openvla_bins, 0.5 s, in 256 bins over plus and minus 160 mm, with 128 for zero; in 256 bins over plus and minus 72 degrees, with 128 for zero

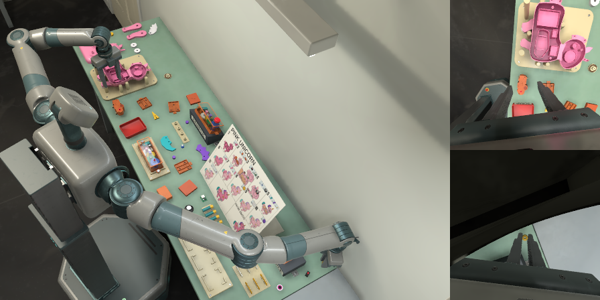R 387 436 1635, -3 58 81, -2 81 -58, 15. L -535 -328 1992, -4 58 81, 72 -54 42, 68. Base. Camera 2421, 4 -58 -81

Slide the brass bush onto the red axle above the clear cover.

64 113 92 128 127 128 1 128 128 128 128 128 128 136 128 128 128
